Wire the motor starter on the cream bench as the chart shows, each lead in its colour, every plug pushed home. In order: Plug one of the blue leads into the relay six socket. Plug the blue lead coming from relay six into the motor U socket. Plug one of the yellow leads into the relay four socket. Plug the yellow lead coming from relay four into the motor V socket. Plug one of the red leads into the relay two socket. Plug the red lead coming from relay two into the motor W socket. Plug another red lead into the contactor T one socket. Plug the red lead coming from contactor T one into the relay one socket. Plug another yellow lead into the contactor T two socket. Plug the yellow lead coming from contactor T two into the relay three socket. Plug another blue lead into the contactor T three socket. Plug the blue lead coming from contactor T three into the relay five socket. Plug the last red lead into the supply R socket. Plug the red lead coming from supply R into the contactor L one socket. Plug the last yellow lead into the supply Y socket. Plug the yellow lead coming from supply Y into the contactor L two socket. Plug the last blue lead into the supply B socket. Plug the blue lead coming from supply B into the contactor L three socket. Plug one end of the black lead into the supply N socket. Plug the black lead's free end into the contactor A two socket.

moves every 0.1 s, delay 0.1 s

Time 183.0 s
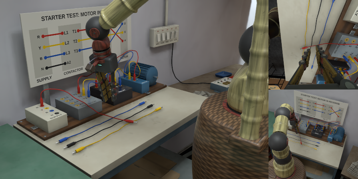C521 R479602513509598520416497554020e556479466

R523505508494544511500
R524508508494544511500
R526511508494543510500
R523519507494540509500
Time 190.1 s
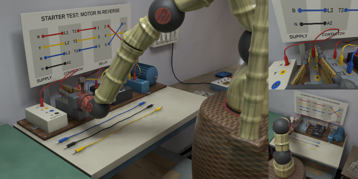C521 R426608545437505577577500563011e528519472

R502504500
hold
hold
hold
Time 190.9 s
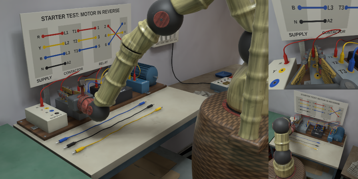C521 R425610545437504577577501563011e527522472

R504506499498500499500
R504508499498500498500
R505510499
R505513498497500497500
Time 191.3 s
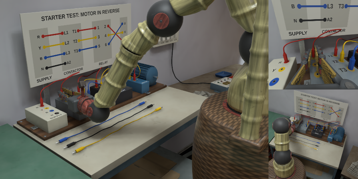C521 R425611545437504577577501563011e527523472

R506514498
R506515498
Re486493504
R506510499497500497500
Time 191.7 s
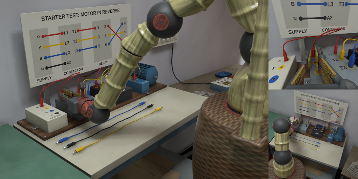C521 R426613544437504577577501563011e526524472

hold
hold
R504505499498500498500
R503501500499500499510
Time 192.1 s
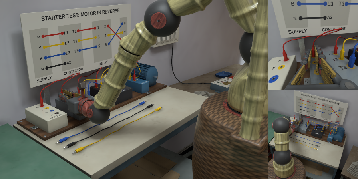C521 R426613544437504577577501564011e525523473

R502500500499500499508
hold
hold
hold
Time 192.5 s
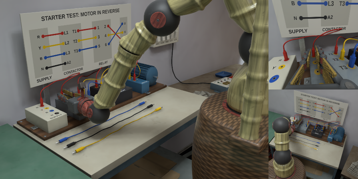C521 R425613544437505577577501564018e525522473

hold
hold
hold
R510497491
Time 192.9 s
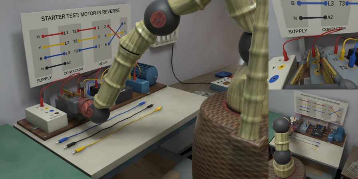C521 R425613544437505577577501564018e525522473

R518492481500500499500
R524483472503498494500
R525474470508496487500
R522472472514493478500
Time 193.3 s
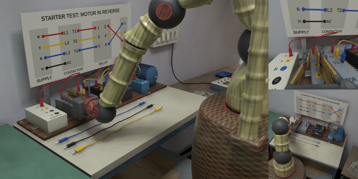C521 R432609536435507576576494565019e529516469

R516475476520489470500
R511481477523487467500
R510488476525485467500
R509492474526484468500
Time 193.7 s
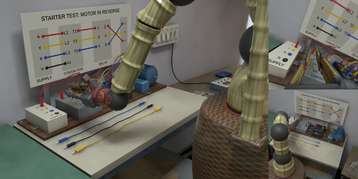C521 R439601525429516568552447567019e537499465

R509495474527482468500
R508497475528481469500
R509499476528481471500
R509501478528480472500
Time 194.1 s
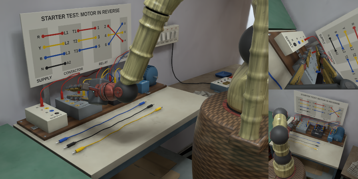C521 R442600514422526557503411545019e542489463

R509501479529479473500
R509501480530478474500
R510502480530477474500
R510501481530476475500
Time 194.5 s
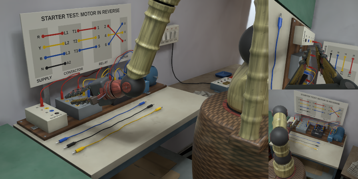C521 R445601505419536546459409499019e545482463

R510501482530475476500
R510501483531475478500
R510501484531474479500
R510501484530473479500
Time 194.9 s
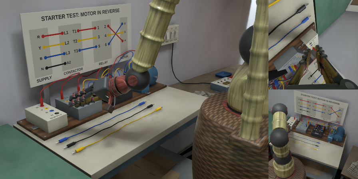C521 R449602497419547535442440445019e548475462

R508499486529473479500
R509499486528472479500
R508499486525471477500
R507498484516474472500
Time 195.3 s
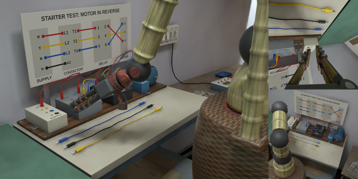C521 R452603491423559525461488409019e550469462

R506496481506478466500
R506495479499483462500
R505496479496486461500
R504500477498479467500
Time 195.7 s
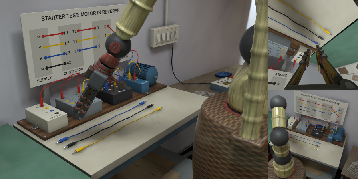C521 R455602483455589511491507401019e550459461

R504503476500468475500
R506509476501461482500
R505514478501459488500
R503522484500461492500
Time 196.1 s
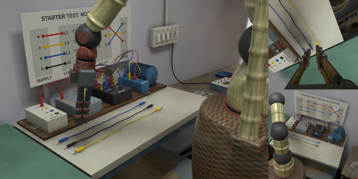C521 R456606473486599499539504408019e538460461

R501529491500466494500
R500531497500478496500
R500528499
R501521500
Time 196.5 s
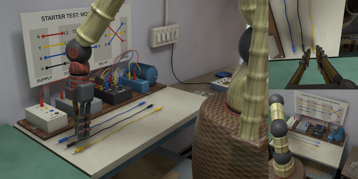C521 R455618470496600495573500432019e528469461

R503516500
R502509500
hold
hold
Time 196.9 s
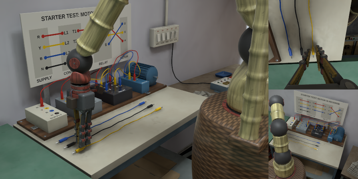C521 R456625470496600495573500432019e524473462

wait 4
R502498500
hold
hold
R501501500499499500500
R501504500
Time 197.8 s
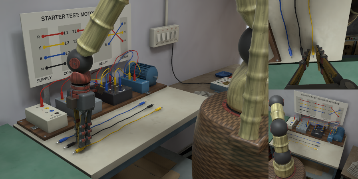C521 R456625470495600495573500432019e524473462

R501507500
R501508500
R502508500
R502506500
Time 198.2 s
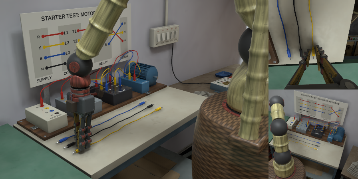C521 R455629470496600494574499432019e522475463

R502503500
R501502500
hold
hold
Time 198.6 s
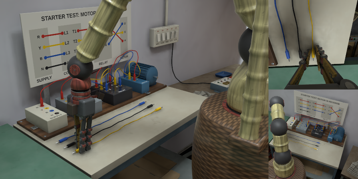C521 R456630470496600494574499432019e521477463

hold
R501500500500500501481
hold
hold
hold
